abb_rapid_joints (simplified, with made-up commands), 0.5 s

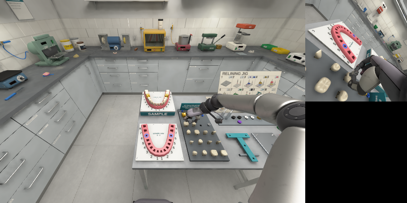R joints 133 34 8 84 9 -53 -106, 509 -217 63, 0 0 -100, 15 99 0, 3, tips 14 26 90, 15 48 91, 5 37 55, -9 34 50. Torso joints 763. Base. Camera 135 -1 567, 74 1 -67, 2 -100 0
MoveAbsJ [133.3,34.3,8.0,84.3,8.9,-53.4,-105.9], v10, fine, tool0;
g_MoveTo 3.4;
Set_thumb [14.0,26.4,89.9];
Set_index [15.4,47.9,91.4];
Set_middle [5.3,37.0,54.8];
Set_ring [-8.6,33.9,49.7];
Set_torso [763.4];
Set_base [0.0,0.0,0.0];

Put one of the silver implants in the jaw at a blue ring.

MoveAbsJ [122.8,17.5,25.7,77.9,-1.9,-73.6,-125.9], v300, fine, tool0;
g_MoveTo 0.0;
Set_thumb [14.8,33.1,87.5];
Set_index [16.4,41.1,88.0];
Set_middle [5.2,38.0,52.8];
Set_ring [-8.6,34.9,47.7];
